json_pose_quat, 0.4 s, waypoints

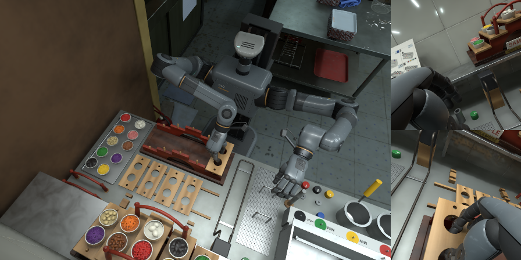R 475 92 887, -3 20 -98, 98 -20 -7, 8, tips 16 30 123, 25 65 124, 6 44 68, -13 41 61. L 551 346 1021, 44 -19 -88, -89 -21 -41, 36, tips 17 -20 124, 26 -73 125, 6 -73 125, -15 -73 121. Base. Camera 980 220 1869, -49 -25 -84, -49 87 3
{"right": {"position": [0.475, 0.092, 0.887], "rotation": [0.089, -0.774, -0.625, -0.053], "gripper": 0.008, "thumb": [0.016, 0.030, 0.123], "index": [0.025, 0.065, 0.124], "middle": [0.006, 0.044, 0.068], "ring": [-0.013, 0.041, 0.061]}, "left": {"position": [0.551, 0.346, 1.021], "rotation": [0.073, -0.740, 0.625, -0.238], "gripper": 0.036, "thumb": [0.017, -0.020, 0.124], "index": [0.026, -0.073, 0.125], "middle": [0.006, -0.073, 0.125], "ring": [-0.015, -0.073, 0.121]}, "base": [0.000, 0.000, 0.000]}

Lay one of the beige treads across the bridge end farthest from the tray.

{"right": {"position": [0.475, 0.089, 0.867], "rotation": [0.089, -0.774, -0.625, -0.054], "gripper": 0.000, "thumb": [0.019, 0.035, 0.122], "index": [0.025, 0.061, 0.124], "middle": [0.006, 0.044, 0.067], "ring": [-0.013, 0.041, 0.060]}, "left": {"index": [0.026, -0.074, 0.125]}}
